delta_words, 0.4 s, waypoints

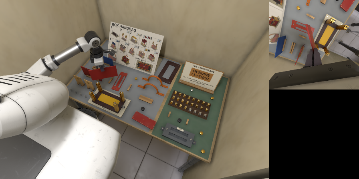R -228 755 645, 0 100 1, 20 1 -98, 3. Base. Camera 1007, -4 84 54, 100 4 0

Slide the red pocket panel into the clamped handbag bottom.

R right 23 up 3 near 46 cw 33 close 3 B500500500
